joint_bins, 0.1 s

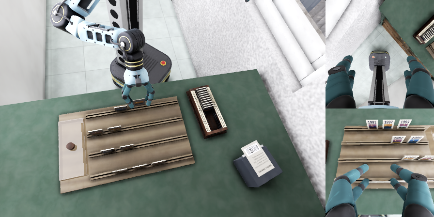R joints -35 45 40 129 33 -85 137, 369 -529 109, 41 -40 -82, -70 -71 0, 46, tips 19 -31 131, 19 31 131, -19 32 132, -19 -32 131. L joints 120 6 -99 64 -61 98 -32, 493 -4 336, 0 0 -100, 0 -100 0, 112, tips 19 66 131, 19 -66 131, -19 -66 131, -19 66 131. Torso joints 678. Base. Camera 556 -771 759, -14 38 -92, 84 54 10

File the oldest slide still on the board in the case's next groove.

141 141 114 123 131 126 139 105 128 128 128 128 128 128 128 128 128 128 128 128 128 128 128 127 128 128 128 255 128 128 128 128 128 128 128 128 128 128 128 128 127 128 128 128
